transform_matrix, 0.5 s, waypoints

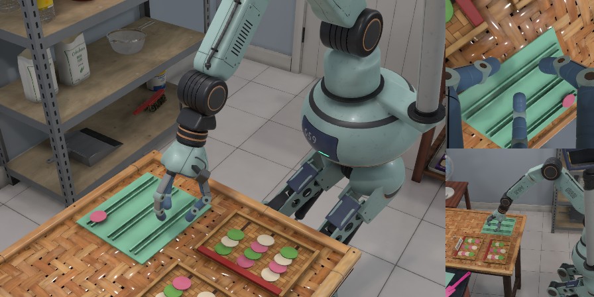R 564 166 86, 38 14 -91, 73 -65 21, 51, tips 0 -34 146, 29 17 146, -29 16 146. Base. Camera 929 944 853, -43 -69 -58, -85 53 0
matrix: 0.568 0.730 0.380 0.564 0.746 -0.652 0.138 0.166 0.348 0.206 -0.915 0.086; gripper: 0.051; thumb: 0.000 -0.034 0.146; index: 0.029 0.017 0.146; middle: -0.029 0.016 0.146
base: 0.000 0.000 0.000

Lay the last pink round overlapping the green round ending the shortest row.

matrix: 0.560 0.711 0.425 0.682 0.731 -0.666 0.152 0.053 0.391 0.226 -0.892 0.073
